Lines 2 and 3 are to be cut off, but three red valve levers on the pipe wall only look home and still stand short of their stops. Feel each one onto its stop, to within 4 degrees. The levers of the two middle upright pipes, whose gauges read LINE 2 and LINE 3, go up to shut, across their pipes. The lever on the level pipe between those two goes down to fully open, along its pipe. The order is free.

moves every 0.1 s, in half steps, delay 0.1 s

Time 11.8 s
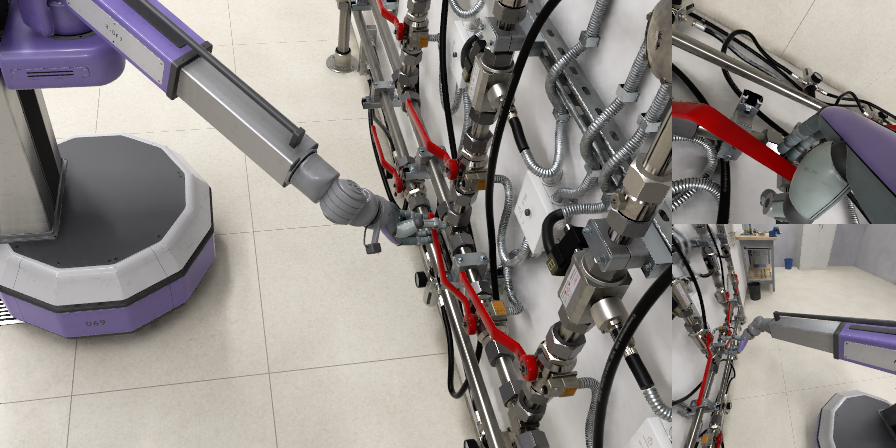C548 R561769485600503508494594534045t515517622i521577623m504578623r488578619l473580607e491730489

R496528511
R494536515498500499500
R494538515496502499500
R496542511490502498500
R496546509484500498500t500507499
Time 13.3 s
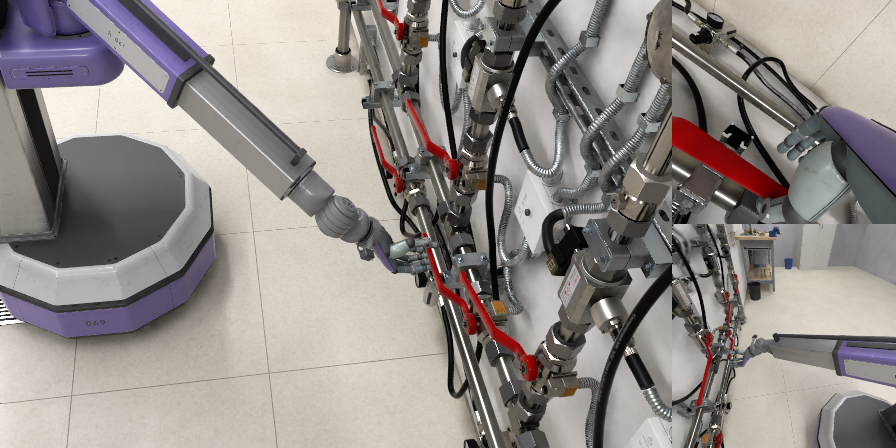C548 R562792488600500507500600500052t516511622i521577623m504578623r488578619l473580607e490752500

R498494499503500499500
Rt498520494i500502500
hold
R494508500t499514497
R494506500t499513497
Rt499512498
R496502499t499512498
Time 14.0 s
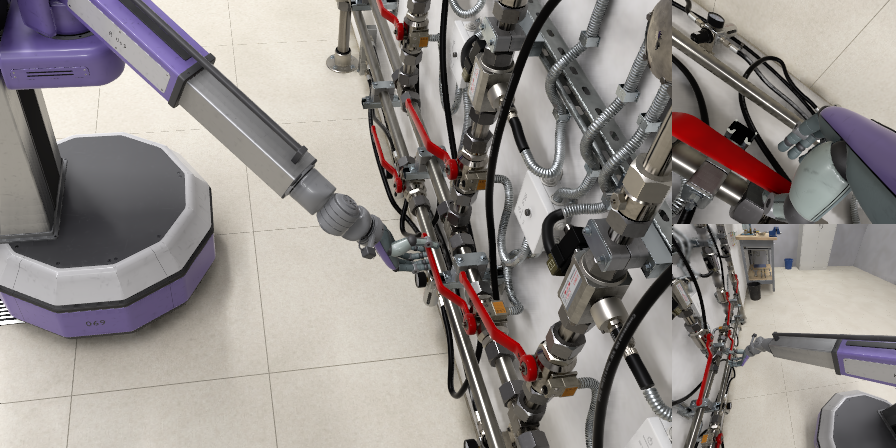C548 R562790488600500507499600501045t514519620i521580623m504580623r488580619l473582606e490750500

Rt500511498
R498500499t500510499
R498500499
R498498499t501507500
R496496499t501505500
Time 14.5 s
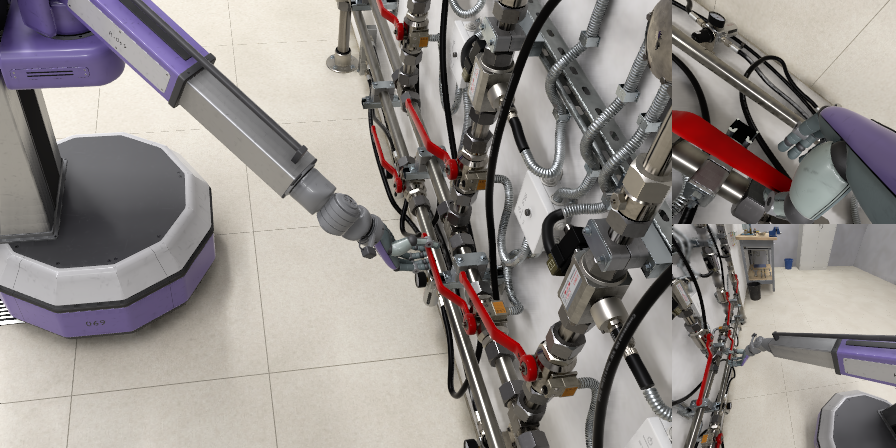C548 R562790488600500507500600501043t514522621i521580623m504580623r488580619l473582606e490750500

R492486499t501503500
R485478499498500499500t501501500
R471478498t501499500
R458486497t500493501
R448492495t500492501
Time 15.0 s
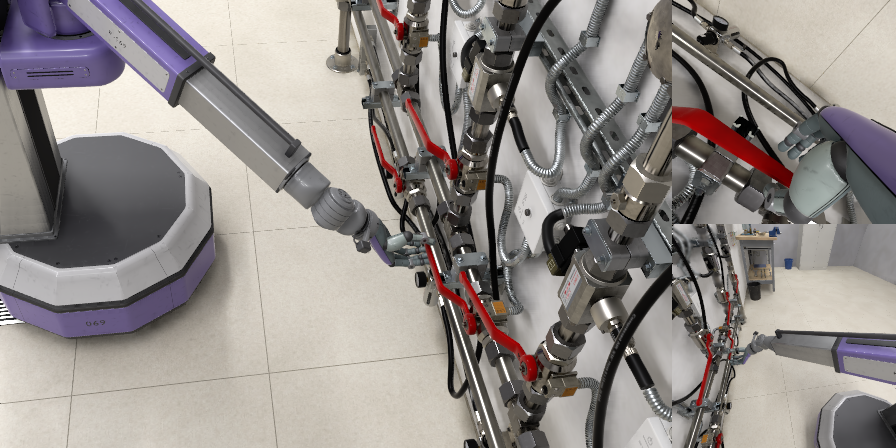C548 R558786488600500507500600500041t515523621i521580623m504580623r488580619l473582606e487746501

R448498495
R456500496t500496500
R469500497
R484500498
hold
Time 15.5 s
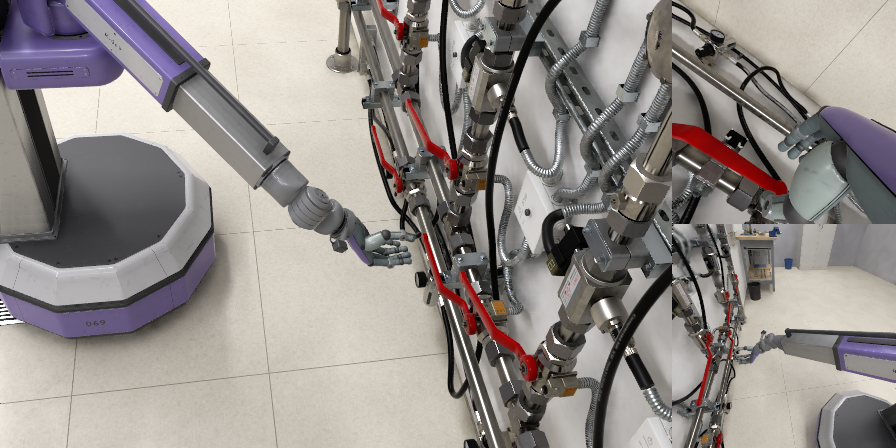C548 R548785487600500507500600500049t515516622i521580623m504580623r488580619l473582606e477745500

hold
R501492485496500499500m500499500r500499500l500499500
R506480466494502498500t500501500i500499500r500498500l500498500
R512468445490506498500t501507499i500496500m500498500
R516460429486508497500t500501500i500499500l500502500
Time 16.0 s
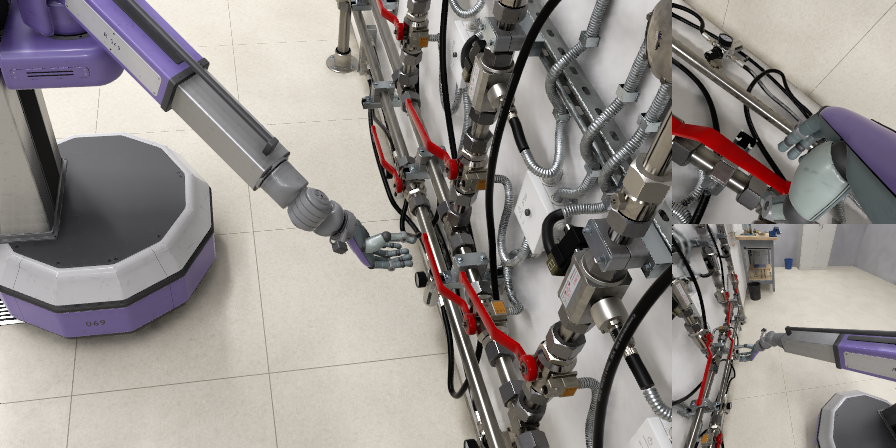C548 R549782482600499506501600497048t515516622i521579623m504579623r488579619l473580606e477744498

R516452418482510496500t500503500i500498500l500500501
R519446411483510494500t501510498i500494499m500496499
R519446409482510496500t500499500i500499500m500499500
R520446407482510496500t500497501i500501500m500501500
R519448409482512496500
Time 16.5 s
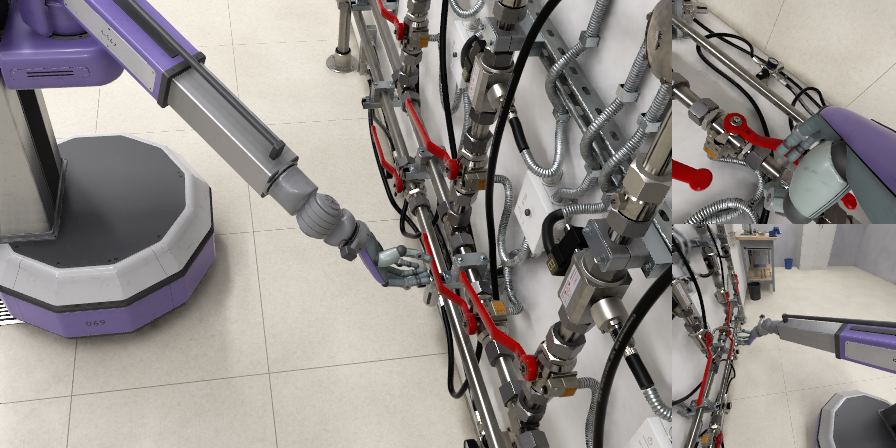C548 R554769460600496498503598482038t515522621i521575623m504576623r488578619l472580607e481735486

R522450414483510494500i500502500m500501500
R527456427485510494500t500499500
R536466443489508496500
R548480469
R555488484
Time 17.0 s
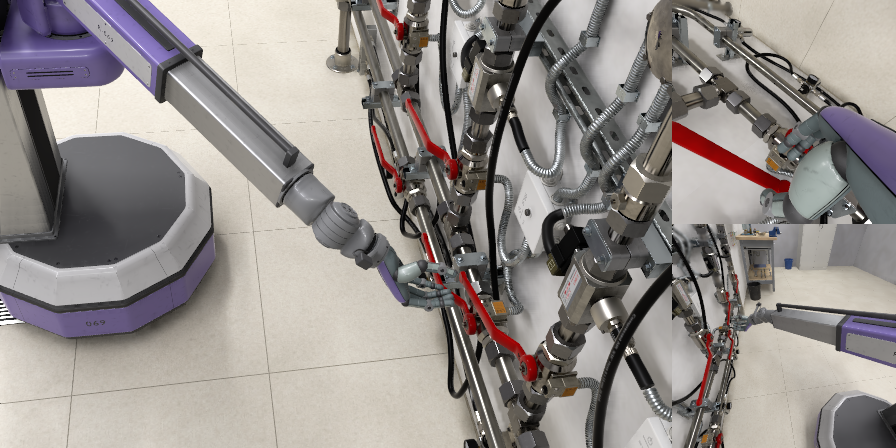C548 R562758442599492492505595470045t515518622i521577623m504578623r488578619l472580607e489728474

R549496495
R537498499
R521500501
R506500500498500499500
hold
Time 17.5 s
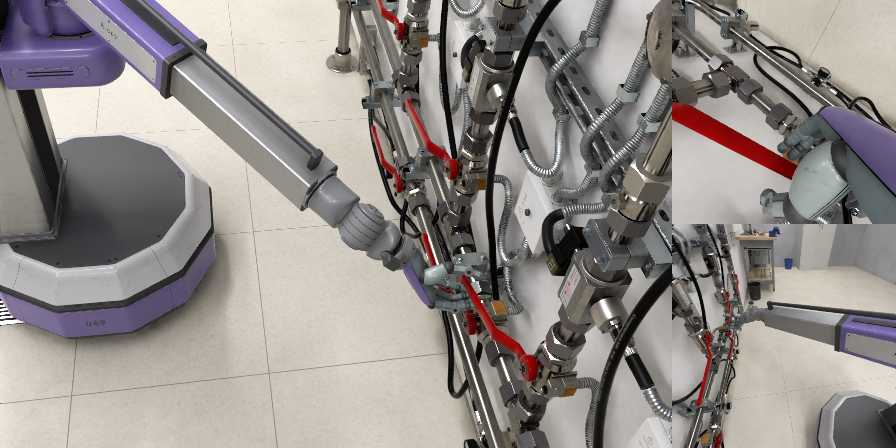C548 R572757440599492491505595470045t515518622i521577623m504578623r488578619l472580607e499727472

hold
R497500501
hold
hold
R497500501
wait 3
R494486504
R493470508502500501500
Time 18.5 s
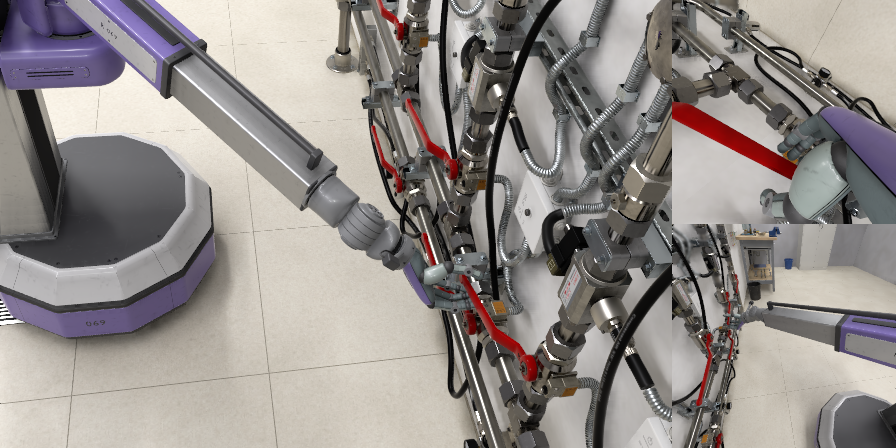C548 R572757441599492491505595469045t515518622i521577623m504578623r488578619l472580607e499727472

R494458511506502502500
R496456509512502502500
R497452507518500503500
R498442506523500502500i500495500
R498434506525500503500i500491500r500490500l502495501
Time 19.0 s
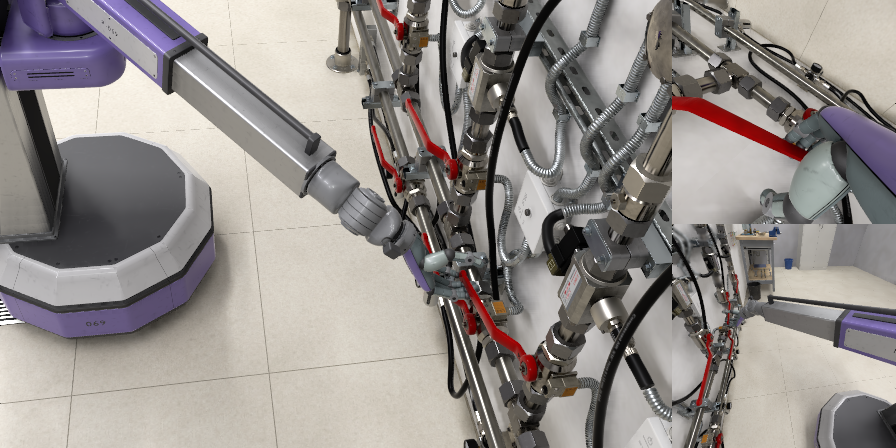C548 R571749442599495490503597478051t515518622i521585623m504581623r488587619l470586606e498719473

R499434504526500504500i500488500m500495500l503494501
R500436500526500504500i499486500r500487500l504494501
R501442498523500502500i499484500m500493499r499485500l505493501
R499450497516500502500i499483500m500492499r499483499l506491502
R501460496510500502500i500481500m500492499r500482499l506490502
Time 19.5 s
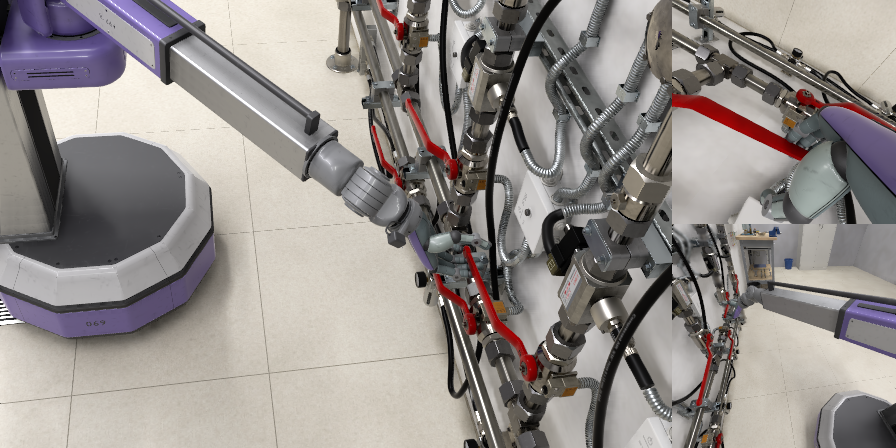C548 R570737443599499490500600497051t515517622i521586623m504581623r487586620l469585606e498705469

R501470496i500480499m500492499r500482498l507491502
Ri500480499r500482498l507490501
Ri499479499m501494499r500483498l507491501
Ri499479498
Ri499479498r501483498l507491501
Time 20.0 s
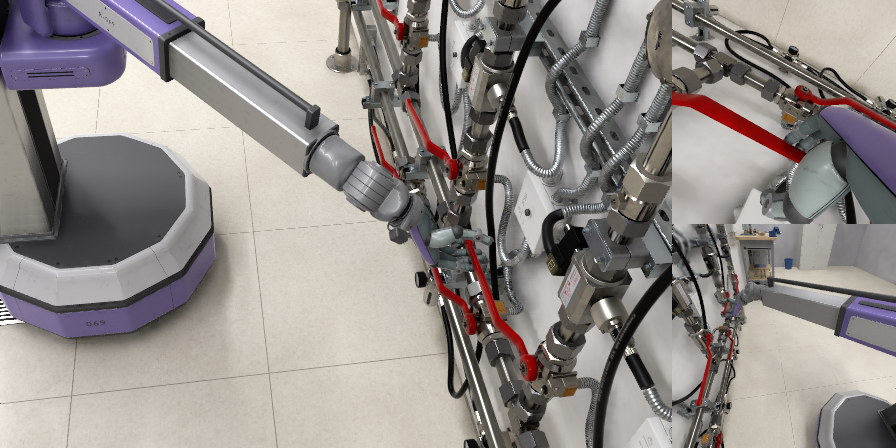C548 R570735443599501490499600499047t515518622i521582623m504577623r487580620l470580607e498701468

Ri499479498r501484497
Ri499479497
R500478496i499478497m500497499
Rm500498499l508492501
R500476496i500478497
Ri500477497m500499499
Rl508492501
Ri499476497m500499500l509492501
R500480494t500497500i499478497m500502500r499487498l508495501
R500494494t500494500i499481498m500506500r499491499l509497500
R500510496t500491500i499485500m500511500r499496500l509500500
